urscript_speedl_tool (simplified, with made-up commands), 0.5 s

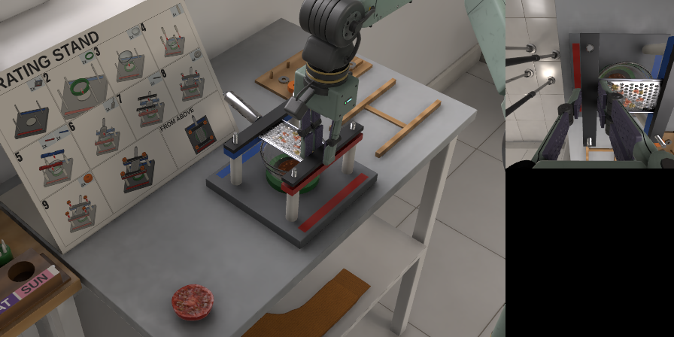R 113 750 848, 1 100 0, -74 0 67, 23. Base. Camera 882, 0 68 73, 100 0 0

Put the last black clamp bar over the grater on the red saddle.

speedl(in_tool([0.000, 0.000, 0.013, 0.00, 0.00, 0.00]), a=5)
rq_move(254)
set_base([0.000, 0.000, 0.000])
